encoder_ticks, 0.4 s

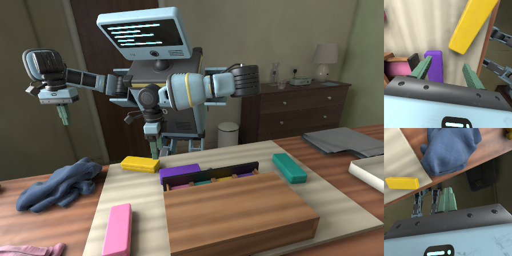R joints 153 54 -101 109 -68 99 42, 461 -278 1038, 0 -1 -100, 20 -98 1, 0. L joints 136 24 -99 111 -78 82 5, 434 55 920, 0 -1 -100, -99 -16 0, 76. Torso joints 351. Base. Camera 1032 320 1277, -90 -19 -39, -19 98 -5
3784,2667,898,3285,1273,3171,2530,0,3599,2317,923,3311,1164,2985,2104,76,351,0,0,2048

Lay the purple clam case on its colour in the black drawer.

3781,2667,896,3286,1270,3169,2530,0,3610,2465,888,3361,1150,2987,2136,76,352,0,0,2048
